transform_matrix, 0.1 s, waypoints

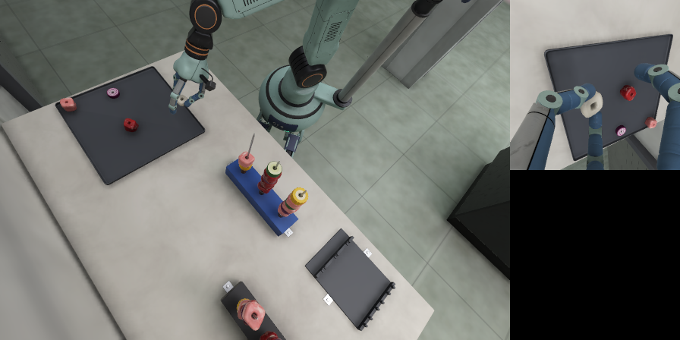R 352 -319 149, 38 -13 -92, 37 -89 28, 52, tips 0 -8 147, 50 29 147, -31 19 148. Base. Camera 773 -45 743, -44 0 -90, -32 93 16
matrix: 0.850 0.366 0.379 0.352 0.442 -0.887 -0.134 -0.319 0.287 0.282 -0.916 0.149; gripper: 0.052; thumb: 0.000 -0.008 0.147; index: 0.050 0.029 0.147; middle: -0.031 0.019 0.148
base: 0.000 0.000 0.000

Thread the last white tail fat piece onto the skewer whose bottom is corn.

matrix: 0.861 0.437 0.259 0.389 0.455 -0.890 -0.010 -0.257 0.226 0.127 -0.966 0.219; gripper: 0.038; thumb: 0.000 -0.005 0.145; middle: -0.025 0.014 0.147
base: 0.000 0.000 -0.001
